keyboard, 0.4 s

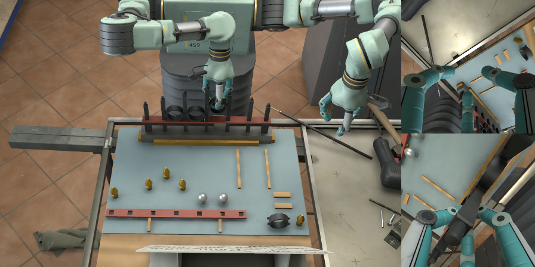R 54 996 945, -1 96 -27, -3 27 96, 1, tips 0 -13 146, 7 3 147, -5 2 146. L 370 912 794, -1 100 0, -8 0 -100, 46, tips 0 31 147, 27 -16 147, -26 -16 146. Base. Camera 1186, 0 77 64, 100 0 0

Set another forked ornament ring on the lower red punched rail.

R> f22 w2 k2 x1
